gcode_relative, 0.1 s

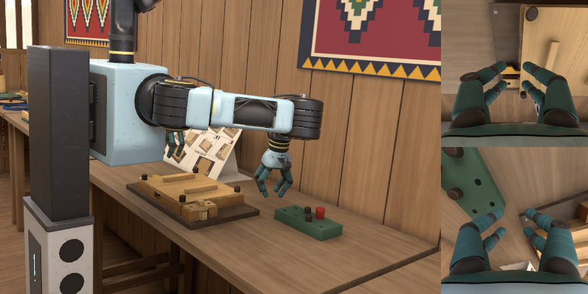R 499 -106 895, 2 12 -99, -93 37 3, 32, tips 19 -24 131, 19 24 131, -19 24 131, -19 -24 131. L 381 299 934, 0 0 -100, 0 -100 0, 25, tips 18 20 131, 19 -21 131, -19 -21 131, -19 21 131. Base. Camera -428 -1058 1313, 59 78 -22, 80 -59 6

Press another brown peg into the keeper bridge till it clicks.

T1 G91 G1 X21.0 Y-12.6 Z-0.6 A-0.4 B-0.3 C-4.1 S31.8
